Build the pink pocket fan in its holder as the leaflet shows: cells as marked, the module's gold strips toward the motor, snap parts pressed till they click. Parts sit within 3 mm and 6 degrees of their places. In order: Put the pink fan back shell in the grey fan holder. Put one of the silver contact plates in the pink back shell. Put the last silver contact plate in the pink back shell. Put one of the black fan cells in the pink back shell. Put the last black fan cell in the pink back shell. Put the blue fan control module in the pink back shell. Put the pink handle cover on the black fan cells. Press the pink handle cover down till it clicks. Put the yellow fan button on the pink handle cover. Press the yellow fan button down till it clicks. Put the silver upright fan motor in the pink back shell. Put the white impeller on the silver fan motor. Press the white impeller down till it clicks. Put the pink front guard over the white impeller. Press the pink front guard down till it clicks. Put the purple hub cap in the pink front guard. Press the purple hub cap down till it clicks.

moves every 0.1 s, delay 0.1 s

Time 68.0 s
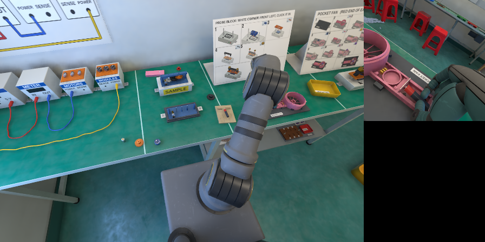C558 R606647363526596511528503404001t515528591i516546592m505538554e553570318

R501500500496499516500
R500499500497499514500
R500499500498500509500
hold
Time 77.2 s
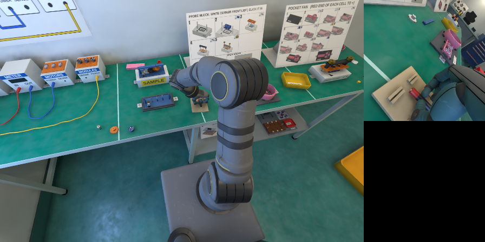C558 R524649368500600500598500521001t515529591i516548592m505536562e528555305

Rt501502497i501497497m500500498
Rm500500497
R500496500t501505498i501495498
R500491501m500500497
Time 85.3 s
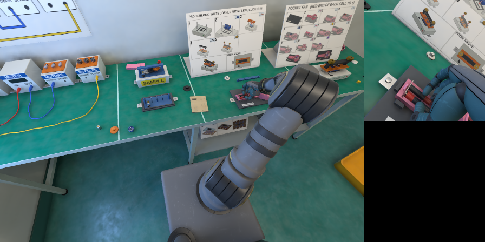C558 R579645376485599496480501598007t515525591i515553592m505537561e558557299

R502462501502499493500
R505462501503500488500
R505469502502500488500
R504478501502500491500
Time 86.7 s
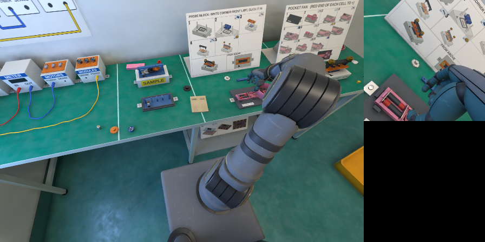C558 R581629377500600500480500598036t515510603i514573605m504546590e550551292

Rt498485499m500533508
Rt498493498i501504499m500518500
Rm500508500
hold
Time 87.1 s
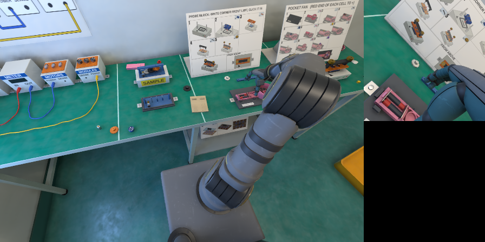C558 R581629377500600500480500598080t513491603i518589604m503588605e550551292

R498499501t500508501i500492501m500494500
R491498502t500514501i500486501m500488500
R480495504t500517501i500484501m500488500
R464491507500499499500t500514500i500487500m500488500
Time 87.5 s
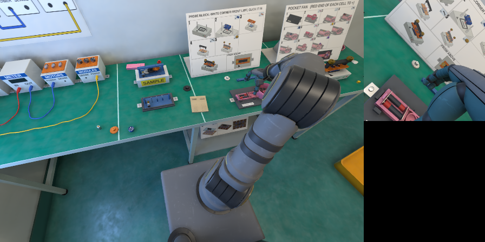C558 R580628377500600500480500598068t513499604i517579605m503581605e549551292

R450487509t500514500i500487500m500488500
R438485510500498500500t500507500i500493500m500488500
R433485510t500507500i500495500m500490500
R432485508i500496500m500495500
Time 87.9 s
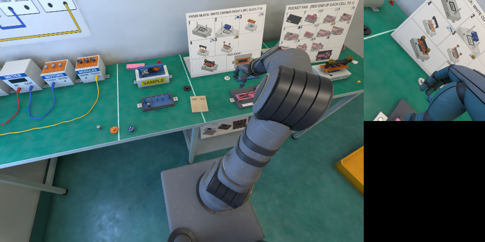C558 R563624380500600500478500598041t513513604i517566605m503567605e543548289

R431487505500499500500t500505500i500496500m500499500
R430488502500498500500t500499500i501500500m500499500
R430490498t500506499i500496499m500497499
R430492494500498500500t500499500i500501500m500499500
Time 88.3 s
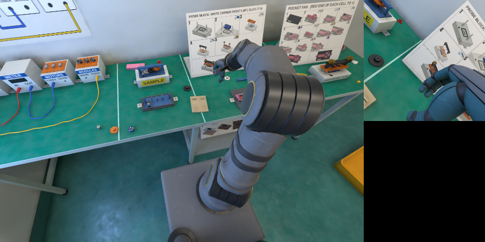C558 R539620382500600500477500597035t513516604i518563605m503564605e536546285

R431494489i500500501
R431496485500498501500i500501501
R433497482
R433499479499498501500
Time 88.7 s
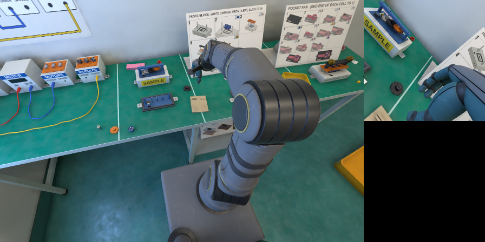C558 R514618378500600500475500597034t513516604i518563606m503563605e532545281

R435501475
R436504472500498500500
R438505468
R440507465
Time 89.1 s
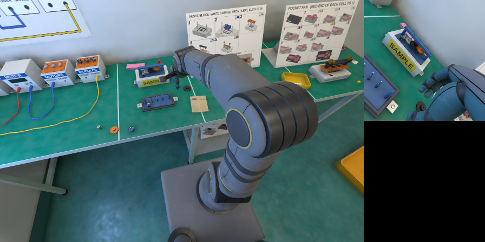C558 R492618370501600500473500596034t513516604i518563606m503563605e529545277

R442509462500499501500
R444511460499498501500
R446512457
R448513455
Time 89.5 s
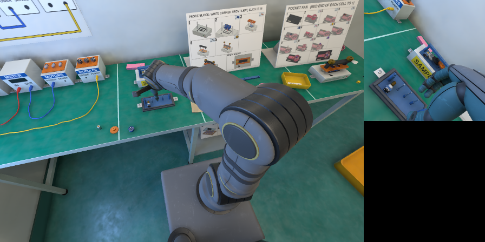C558 R471621356500600500471500596034t513516604i518563606m503563605e527544275

R450514454500499500500
R453514454
R459513458500499501500
R468510468500499501500
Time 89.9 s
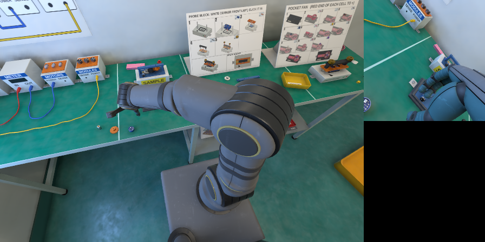C558 R454626340501600500470500595034t513516604i518563606m503563605e524545277

R479506479
R490503490
hold
R500500500
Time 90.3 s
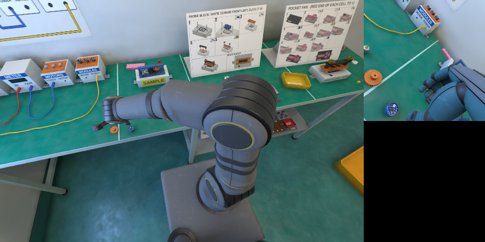C558 R447628333500600500469500595034t513516604i518563606m503563605e521546280

hold
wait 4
R502499501
hold
hold
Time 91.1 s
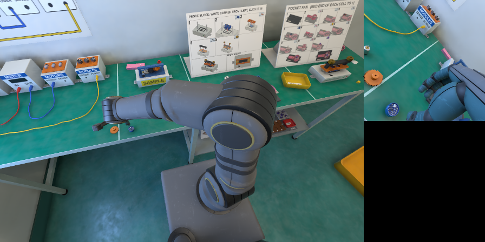C558 R447628333500600500469500595034t513516604i518563606m503563605e521546280

hold
R499506500
R498514499
R496527499499501500500
R495537498499502500500
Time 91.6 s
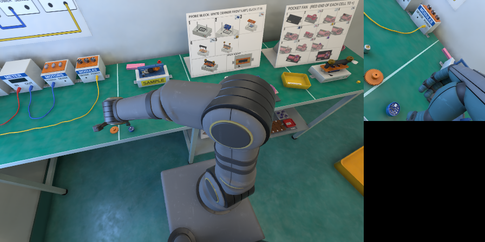C558 R446630333500600500469500595034t513516604i518563606m503563605e521546281

R496539499
R497535499e486511522
R499525500
R500516500
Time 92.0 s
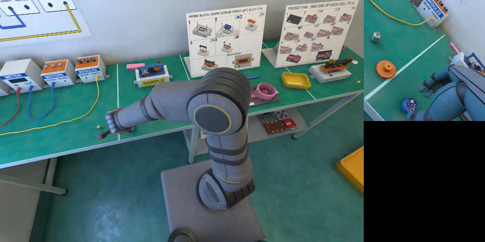C558 R445643332501600499471501596034t513516604i518563606m503563605e515549289

R501507501
hold
R501500501
hold
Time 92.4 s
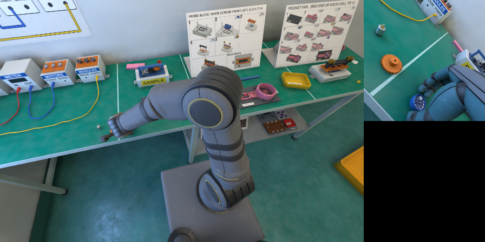C558 R445647332500600500471501596034t513516604i518563606m503563605e514551292

hold
Rt500505500i500494499m500495500
hold
Ri500494500m500495500
Rt500504500i500496500m500495500
Rt500503500i500496500m500495500
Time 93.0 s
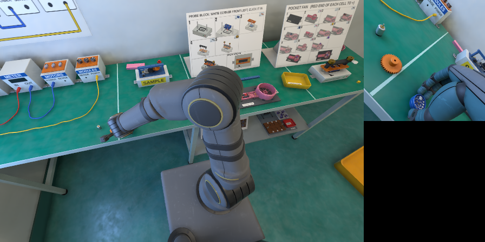C558 R445647332500600500471501596025t513520604i518557605m503559605e514551292

Rt500503500i500495500m500495500
Rt500499500i500501500m500495500
Rt500502500i500499500m500499500
Rt500506499i500497499m500499499
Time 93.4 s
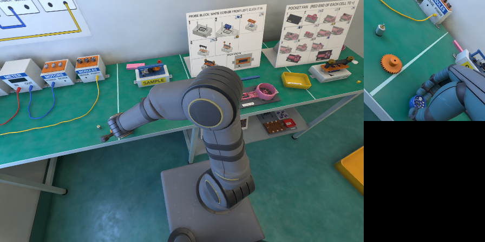C558 R445647332500600500471500596020t513521604i518554606m503554606e514551292

Rt501509498i500496499
R501498500t500506499i500497499
R501495500t500506499i500496499m500497499
R501488500
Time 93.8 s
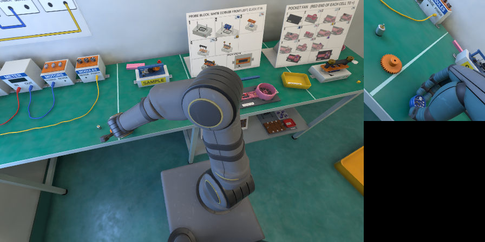C558 R445647332500600500471501596019t513523604i518554605m503555605e514551292

R501478501
R500468501
R500460501t501507498
R501462500
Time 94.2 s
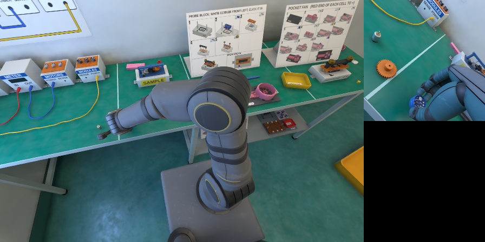C558 R445640332500600500471500596019t513522605i518554605m503554605e517549288

R501469500500500500500
R501480500i499496499
hold
R500496501i499495499
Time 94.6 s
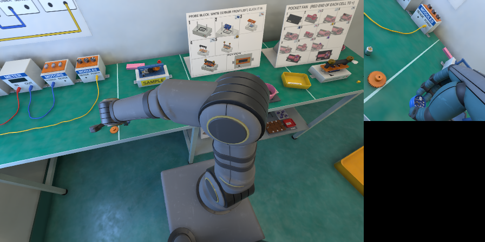C558 R445629332500600500471500596019t513522604i518554605m503554605e520546283

Rt500507499
hold
Rt500508498
R504500502500501500500m501497499
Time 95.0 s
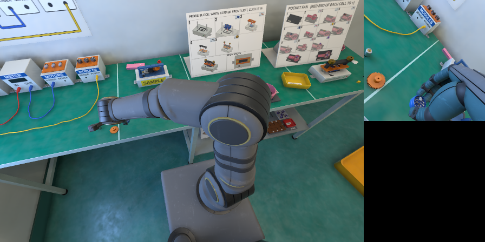C558 R445628332500600500471500596019t513522604i517554605m503554605e520546282

R511500504500502500500
R523500509500503500500
R538499514500505500500
R551499519500506500500
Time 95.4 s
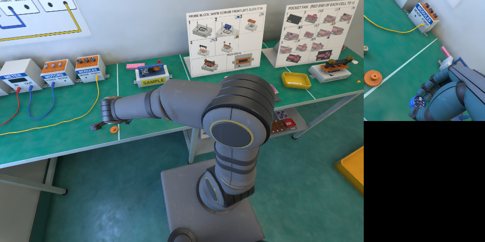C558 R448628333500600500473500596019t512522604i517554605m504554605e522546280

R559499522499507500500
R563500523499508500500
R564500524499508500500
R565500524499508499500
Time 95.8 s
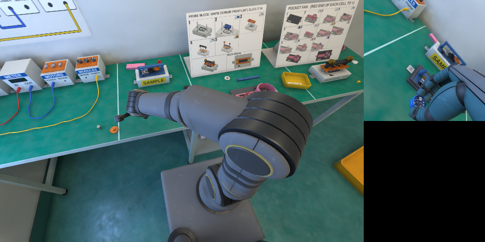C558 R466628340500600499480501598019t512522604i517554605m504554605e527544270

R565499524499508499500
R564499523499508499500
R564500523499508499500
R564500523499508499500
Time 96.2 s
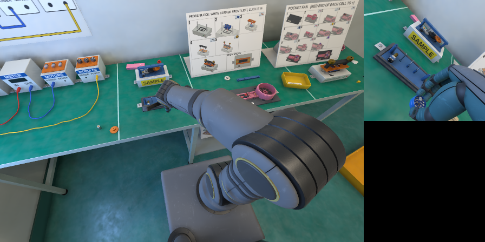C558 R489628348500600498490502599019t512522604i517554605m504554605e530544264

R565500524499507500500
R565499523500507500500
R565500523500506500500
R564500523500505499500
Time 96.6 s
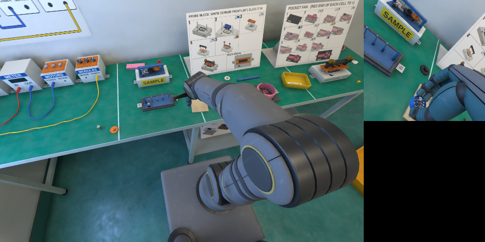C558 R511628356499600497499503600019t512522604i517554605m504554605e532544264

R564500523500504499500
R565500522500503499500
R566500521500503499500
R566500522
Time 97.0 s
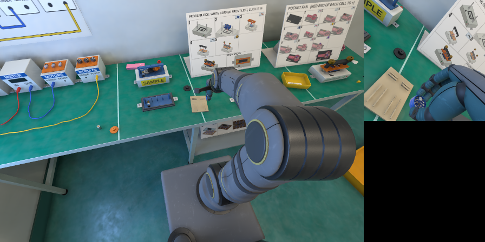C558 R533628363499600497504503600019t512522604i517554605m504554605e534544269

R565500522
R565500522
R565500521
R565502521
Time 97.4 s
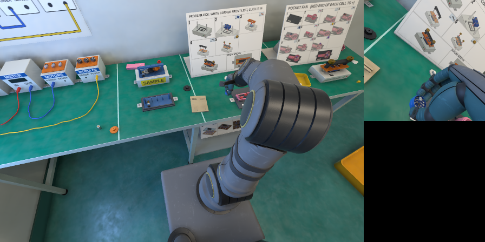C558 R556628370499600496506504600019t512522604i517554605m504554605e534545280

R564505521
R561510520
R556516518
R544521514
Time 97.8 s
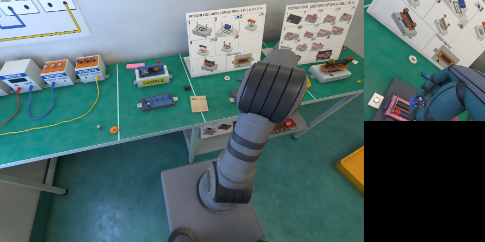C558 R578630377500600496506504600019t512522604i517554605m504554605e538550295

R526522509
R511517504
R502510501t502508498i500495498m500497499
hold
